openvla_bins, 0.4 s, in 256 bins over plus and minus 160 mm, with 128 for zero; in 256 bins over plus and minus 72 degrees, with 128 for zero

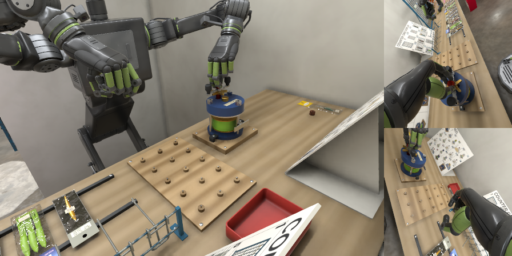R -162 -63 487, 7 87 50, 99 2 -17, 13, tips 18 27 106, 18 67 108, 6 43 74, -10 40 66, -22 39 60. L 85 -143 698, 8 86 50, 51 -46 72, 10, tips 17 -34 124, 24 -60 126, 5 -59 125, -10 -41 57, -21 -40 52. Base. Camera 408, -7 -87 -49

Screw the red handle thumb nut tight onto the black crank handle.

128 128 128 128 128 128 36 128 128 128 128 128 128 128 128 128 128 128 128 128 128 128 127 129 127 134 197 169 0 127 128 128 128 128 128 129 128 129 127 127 127 128 127 127 128 128 128
